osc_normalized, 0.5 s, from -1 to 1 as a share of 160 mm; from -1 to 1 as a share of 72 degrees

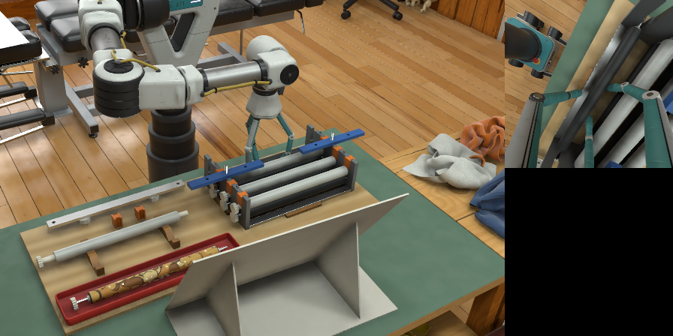R 421 52 38, 0 0 -100, 100 0 0, 63, tips 0 -22 200, 40 24 199, -39 23 200. Base. Camera 1524 -677 958, -69 44 -58, 51 86 4

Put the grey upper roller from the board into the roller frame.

[0.010, -0.056, 0.516, 0.000, 0.000, 0.000, 0.30, 0.000, 0.000, 0.000, 0.000, 0.000, 0.000, 0.000, 0.000, 0.000, 0.000, 0.000, 0.000]
